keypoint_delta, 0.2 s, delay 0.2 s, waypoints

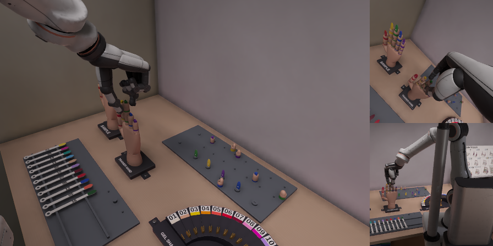R -160 325 607, 4 100 4, 57 -6 82, 13, tips 21 42 176, 22 91 179, 9 62 102, -14 57 93, -31 56 82. Base. Camera 548, 1 54 84, 100 -2 0

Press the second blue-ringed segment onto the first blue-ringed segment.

R500475499503500507497500497t500501501i500496500m500500504r500500500l501500503 B500500500
